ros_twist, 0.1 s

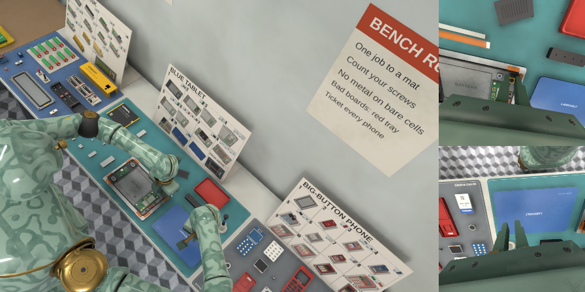R 404 -324 86, 0 0 -100, -16 99 0, 13. L 454 -95 34, 0 1 -100, -1 -100 -1, 11. Base. Camera 57 -499 1282, 48 27 -84, 68 -72 15

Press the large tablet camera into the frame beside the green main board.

right_twist: {linear: {x: 0.000, y: 0.000, z: 0.000}, angular: {x: 0.00, y: 0.00, z: 0.00}}
right_gripper: {position: 0.013}
left_twist: {linear: {x: 0.000, y: 0.000, z: 0.000}, angular: {x: 0.00, y: 0.00, z: 0.00}}
left_gripper: {position: 0.008}
cmd_vel: {linear: {x: 0.000, y: 0.000}, angular: {z: 0.00}}
